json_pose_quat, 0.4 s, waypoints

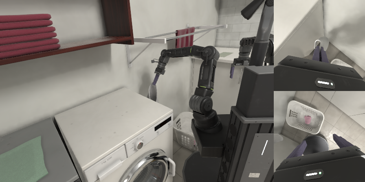R 433 -198 898, 0 0 -100, 0 -100 0, 110. L 414 481 883, -8 40 -91, 94 -27 -20, 4. Camera -745 458 1377, 89 14 -43, 11 -99 -10
{"right": {"position": [0.433, -0.198, 0.898], "rotation": [0.000, 1.000, 0.000, 0.000], "gripper": 0.110}, "left": {"position": [0.414, 0.481, 0.883], "rotation": [0.188, -0.792, -0.574, -0.086], "gripper": 0.004}}

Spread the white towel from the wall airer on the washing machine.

{"right": {"rotation": [0.000, 1.000, 0.000, 0.001]}, "left": {"gripper": 0.007}}
